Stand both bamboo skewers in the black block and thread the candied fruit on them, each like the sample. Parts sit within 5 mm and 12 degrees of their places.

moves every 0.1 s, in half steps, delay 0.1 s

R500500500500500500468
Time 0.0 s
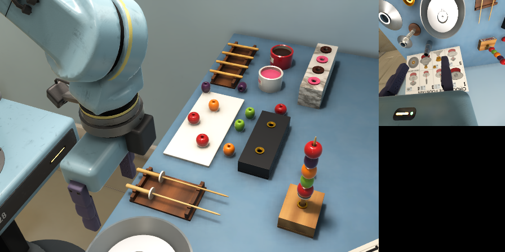C542 R475605340500600500539500592072e410520374

R513504513500496500500
R531512531501488501500
R554518550500480503500
R569522564500476503500
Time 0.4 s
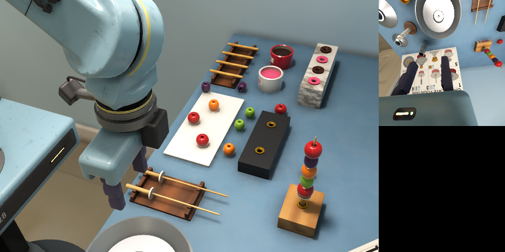C542 R480607344500600500534500594044e412521374

R577522576501474501500
R579520574501472501500
R579514577500472503500
R577510576500474503500
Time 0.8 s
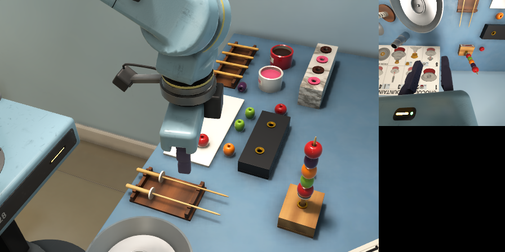C542 R497611360498600500513500599040e424526375

R577506576501472501500
R579502574501472501500
R579500574500472503500
R580502576500472503500
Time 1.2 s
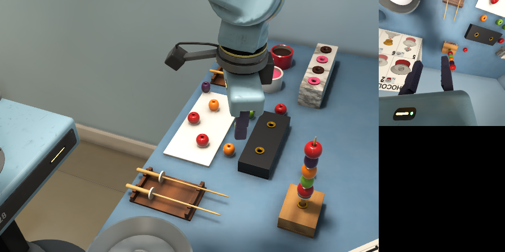C542 R515612377496600500492500600040e438534378

R580502576500474503500
R580500576499474501500
R576502571499474501500
R567504563501476501500
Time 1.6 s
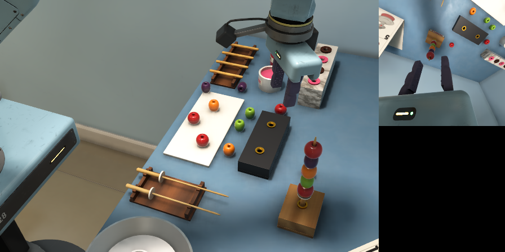C542 R532612394493600498472500596040e454546386

R561506554501478501500
R549514545499480501500
R540524536499480501500
R536526529500482500500
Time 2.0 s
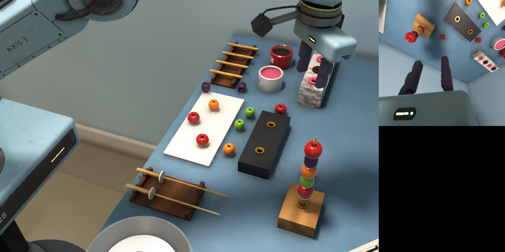C542 R544614405492600496456500590040e467564396

R536536529500480500500
R529564528499474501500
R523594522497470503500
R513604510499470501500
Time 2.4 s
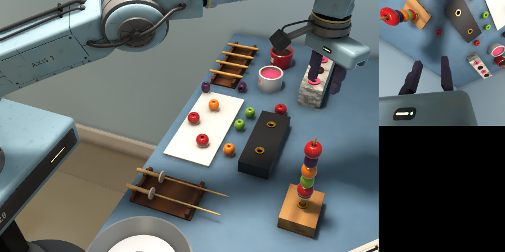C542 R551626411492599494440500580040e474582403

R504610501499470501500
R500610497499472501500
R500610500499474501500
R500608500499474501500
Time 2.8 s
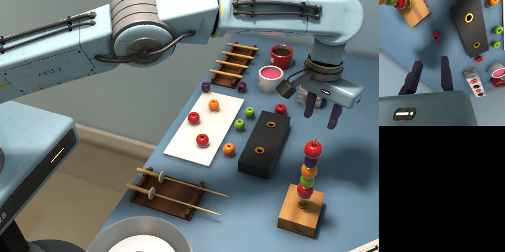C542 R552650412492599491424500565040e477589403

R500600500499474501500
R500580500500480500500
R500552500499488499500
R500524500499494499500
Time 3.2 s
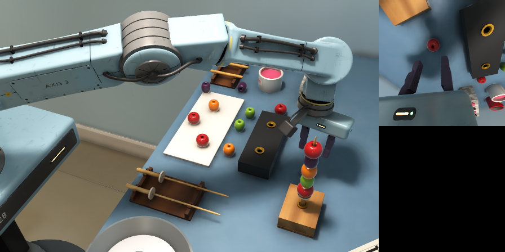C542 R552670412492599489414499551040e479598402

hold
hold
R500502497
R494524489
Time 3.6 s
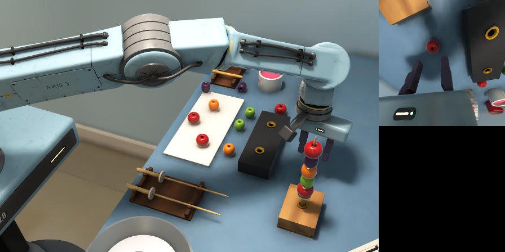C542 R552672412493599488413500550040e479600402

R491546480
R494550483
R498540490
R501524496
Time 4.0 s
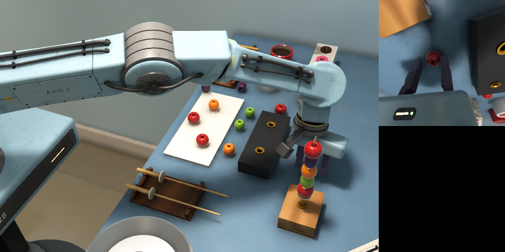C542 R551681409493599488413500550040e479602400

hold
R500502500
R500500500500500500487
hold
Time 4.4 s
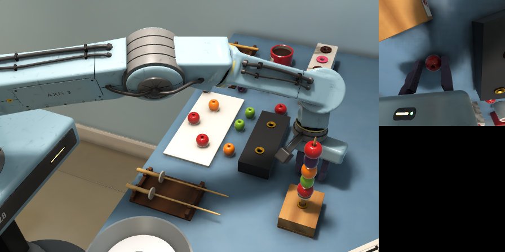C542 R551683408493599488413500550040e480604400

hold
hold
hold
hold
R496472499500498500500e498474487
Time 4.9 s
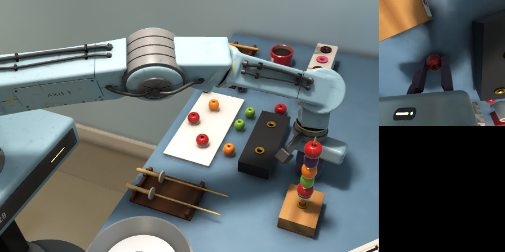C542 R551683408493599488413500550028e480605400

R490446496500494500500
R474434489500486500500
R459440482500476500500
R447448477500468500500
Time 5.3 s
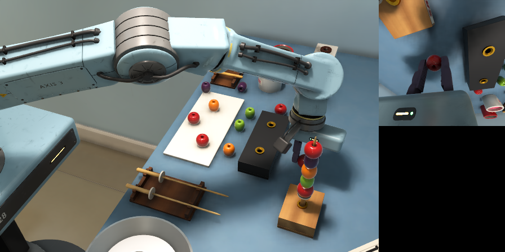C542 R547672407494599487410500543029e478593396

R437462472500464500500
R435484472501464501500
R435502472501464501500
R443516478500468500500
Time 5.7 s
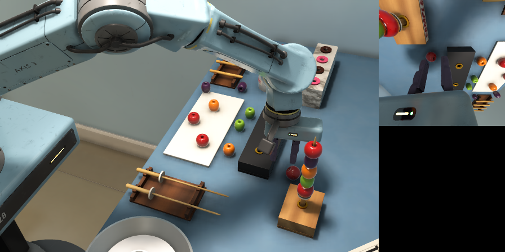C542 R534666401498599486401500517027e471573387

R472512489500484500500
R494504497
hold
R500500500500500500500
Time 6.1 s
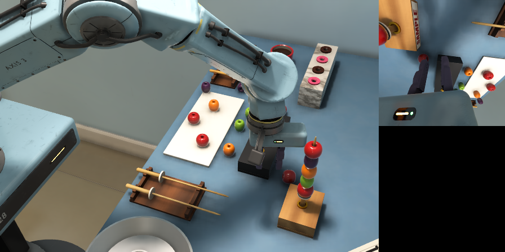C542 R528668399499599486400500506027e468568384

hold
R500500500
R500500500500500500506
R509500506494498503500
